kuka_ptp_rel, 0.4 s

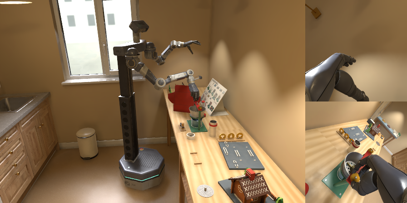R joints -6 54 -45 54 -2 -99 91, 612 -75 225, 0 0 -100, 57 -82 0, 17, tips 12 30 124, 24 62 125, 0 63 125, -10 43 56, -22 42 51. L joints 83 68 -54 119 32 -59 37, 521 421 597, 73 22 -65, -62 -19 -76, 96, tips 15 12 123, 21 -106 124, 4 -106 125, -13 -107 122, -28 -104 102. Torso joints 810. Base. Camera 906 -1926 942, -33 87 -37, 94 34 -4

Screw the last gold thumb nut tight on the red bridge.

R: PTP_REL {A1 0.27, A2 -0.11, A3 -0.02, A4 0.32, A5 0.27, A6 0.46, A7 -0.90}
R: GRIP(13.9)
R: SET_thumb({thumb_x -15.2, thumb_y -40.6, thumb_z 20.6})
R: SET_index({index_x 3.5, index_y 20.0, index_z 8.4})
R: SET_middle({middle_x -5.3, middle_y 21.1, middle_z 11.3})
L: PTP_REL {A1 0.01, A2 -0.04, A3 -0.03, A4 -0.11, A5 0.02, A6 0.11, A7 -0.06}
